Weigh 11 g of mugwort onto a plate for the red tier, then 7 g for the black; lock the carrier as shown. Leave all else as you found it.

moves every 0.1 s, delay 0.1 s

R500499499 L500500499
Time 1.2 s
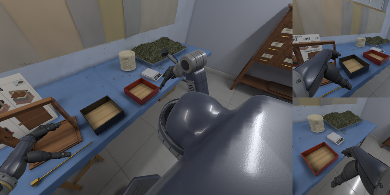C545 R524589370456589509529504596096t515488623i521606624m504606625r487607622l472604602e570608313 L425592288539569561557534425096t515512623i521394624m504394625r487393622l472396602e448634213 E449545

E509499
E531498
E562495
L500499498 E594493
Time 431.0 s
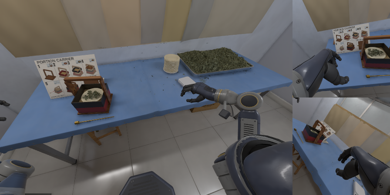C547 R553600344461585536438447558026t515527624i523567625m506567625r490540566l478539560e591622256 L347591314536587532548512413041t515492624i515415625m506456574r490460566l479461560e390604258 E488547

B519539481
B522544479
B524548477
B526552475
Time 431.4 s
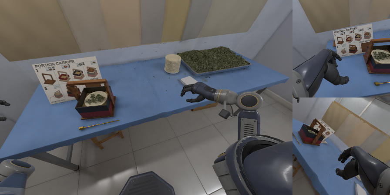C547 R553600344461585536438447558026t515527624i523567625m506567625r490540566l478539560e592622256 L347591314536587532548512413041t515492624i515415625m506456574r490460566l479461560e391604258 E488547

B527556474
B529559472
B530560471
B531561471
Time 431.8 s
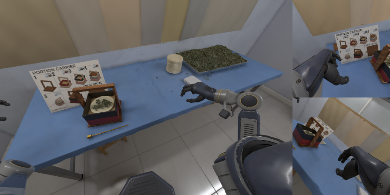C547 R553600343461585536438447558026t515527624i523567625m506567625r490540566l478539560e592622256 L347591314536587532548512413041t515492624i515415625m506456574r490460566l479461560e391604258 E488547

B531563470
B531563470
B531562470
B530560471
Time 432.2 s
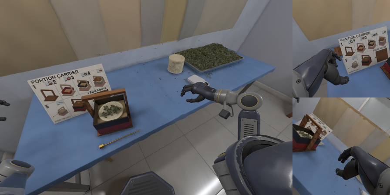C547 R553600343461585536438447558026t515527624i523567625m506567625r490540566l478539560e592622256 L347591314536587532548512413041t515492624i515415625m506456574r490460566l479461560e391604257 E488547

B529559472
B528556473
B527553475
B524549477
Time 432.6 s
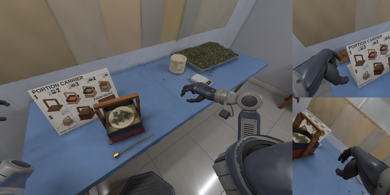C547 R553600343461585536438447558026t515527624i523567625m506567625r490540566l478539560e593622256 L348591314537587532548512413041t515492624i515415625m506456574r490460566l479461560e392604257 E488547

B522545478
B520541480
B517535483
B514529486
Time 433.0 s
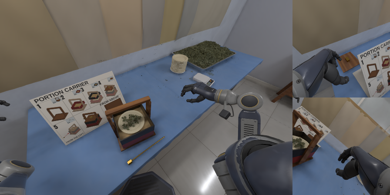C547 R553600343461585536438447558026t515527624i523567625m506567625r490540566l478539560e593622256 L348591314537587532548512413041t515492624i515415625m506456574r490460566l479461560e392604257 E488547

B511524489
R503500499 B508518492
B505511495
hold
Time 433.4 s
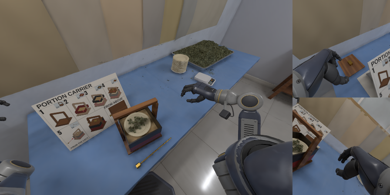C547 R553600343461585536438447558026t515527624i523567625m506567625r490540566l478539560e593622255 L348591314537587532548512413041t515492624i515415625m506456575r490460566l479461560e392604257 E488547

hold
hold
hold
hold
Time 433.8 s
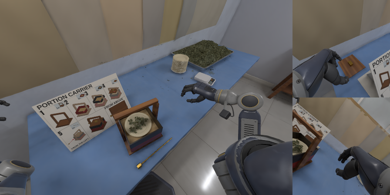C547 R553600343461585536438447558026t515527624i523567625m506567625r490540566l478539560e592622256 L348591314536587532548512413041t515492624i515415625m506456574r490460566l479461560e391604257 E488547

hold
hold
hold
L499511513500497498500
